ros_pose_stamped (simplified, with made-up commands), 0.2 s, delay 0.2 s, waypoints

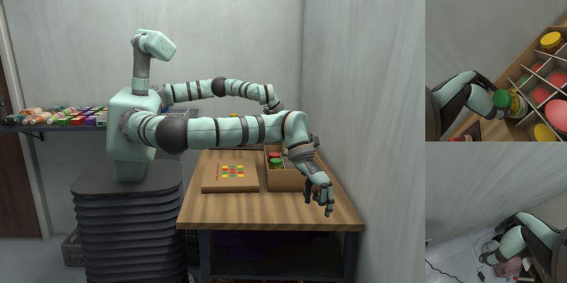R 531 -585 142, 0 1 -100, 33 -94 -1, 38, tips 12 5 104, 13 73 105, 5 37 62. L 634 -19 131, -1 0 -100, -99 17 1, 25, tips 13 -13 105, 13 -63 105, 5 -37 53. Base. Camera 245 -1281 546, 6 95 -31, 100 -8 -4
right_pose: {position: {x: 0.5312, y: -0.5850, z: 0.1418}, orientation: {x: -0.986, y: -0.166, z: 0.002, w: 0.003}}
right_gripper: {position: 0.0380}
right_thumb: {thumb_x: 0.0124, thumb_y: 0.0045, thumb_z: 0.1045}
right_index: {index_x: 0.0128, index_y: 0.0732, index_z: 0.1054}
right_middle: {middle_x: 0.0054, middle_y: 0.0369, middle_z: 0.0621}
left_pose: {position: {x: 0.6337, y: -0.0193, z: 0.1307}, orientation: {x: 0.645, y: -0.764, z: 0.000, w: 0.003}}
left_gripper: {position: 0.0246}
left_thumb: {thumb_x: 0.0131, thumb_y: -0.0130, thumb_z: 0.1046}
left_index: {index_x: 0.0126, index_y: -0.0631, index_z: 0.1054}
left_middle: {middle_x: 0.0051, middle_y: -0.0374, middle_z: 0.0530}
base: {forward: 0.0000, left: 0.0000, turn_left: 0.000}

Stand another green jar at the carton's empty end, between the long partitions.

right_pose: {position: {x: 0.5308, y: -0.5853, z: 0.1417}, orientation: {x: -0.986, y: -0.168, z: 0.001, w: 0.004}}
right_gripper: {position: 0.0385}
right_thumb: {thumb_x: 0.0124, thumb_y: 0.0049, thumb_z: 0.1045}
right_index: {index_x: 0.0128, index_y: 0.0726, index_z: 0.1054}
right_middle: {middle_x: 0.0054, middle_y: 0.0370, middle_z: 0.0617}
left_pose: {position: {x: 0.6334, y: -0.0195, z: 0.1032}, orientation: {x: 0.645, y: -0.764, z: 0.000, w: 0.004}}
left_gripper: {position: 0.0098}
left_thumb: {thumb_x: 0.0143, thumb_y: -0.0330, thumb_z: 0.1005}
left_index: {index_x: 0.0148, index_y: -0.0445, index_z: 0.1012}
left_middle: {middle_x: 0.0051, middle_y: -0.0364, middle_z: 0.0542}
base: {forward: -0.0001, left: -0.0002, turn_left: 0.000}
